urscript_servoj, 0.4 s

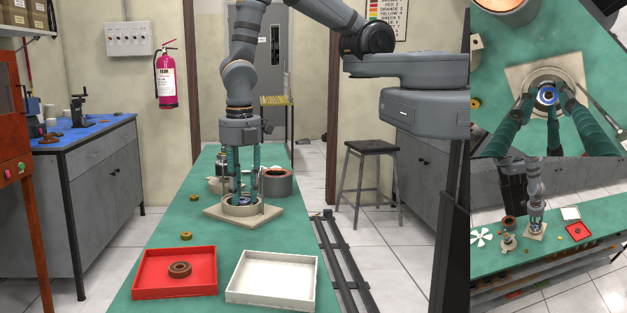R joints 37 -55 50 117 -5 15 -67, 494 7 908, 0 -1 -100, -99 13 0, 40. Torso joints 885. Base. Camera 458 898 1232, 6 -97 -24, -100 -5 -3
servoj([0.6385, -0.9550, 0.8687, 2.0486, -0.0852, 0.2668, -1.1778])
rq_move(176)
set_torso([0.885])
set_base([0.000, 0.000, 0.0000])

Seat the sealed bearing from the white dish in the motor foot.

servoj([0.6401, -0.9550, 0.8625, 2.0546, -0.0694, 0.2719, -1.1977])
rq_move(146)
set_torso([0.884])
set_base([0.000, 0.000, 0.0001])
